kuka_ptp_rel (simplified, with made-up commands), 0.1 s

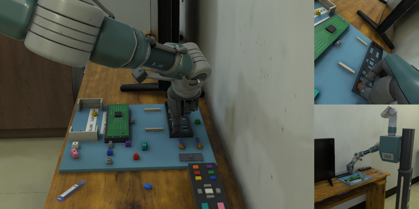R joints 70 39 -97 70 121 -42 -65, 590 -107 34, 0 5 -100, 26 96 5, 0, tips 16 40 123, 17 54 124, 7 44 68, -10 41 61, -22 40 55. Torso joints 626. Base. Camera 253 -1047 516, 27 88 -39, 95 -30 -1

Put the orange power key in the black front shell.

GRIP(5.7)
SET_thumb({thumb_x 0.0, thumb_y -6.7, thumb_z 0.8})
SET_index({index_x -0.2, index_y 4.8, index_z 0.7})
